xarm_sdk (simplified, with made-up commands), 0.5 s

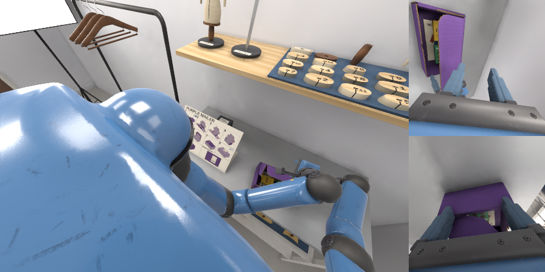R 634 -71 928, -16 29 -94, -88 -47 1, 93. L 533 42 1143, 59 30 -74, 66 35 67, 46. Base. Head 54 52. Camera 68 62 1683, 36 51 -78, 81 -58 0
right.set_servo_cartesian([633.7, -70.8, 928.2, 179.7, 19.6, -62.2])
right.set_gripper_position(842)
left.set_servo_cartesian([533.4, 42.1, 1143.3, 138.1, 0.5, 117.6])
left.set_gripper_position(413)
base.move(0.0, 0.0, 0.0)
head.move(54.5, 51.5)

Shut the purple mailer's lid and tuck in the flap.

right.set_servo_cartesian([634.7, -70.9, 914.2, 180.2, 18.8, -62.1])
right.set_gripper_position(850)
left.set_servo_cartesian([541.6, 40.9, 1138.7, 138.2, 0.4, 117.7])
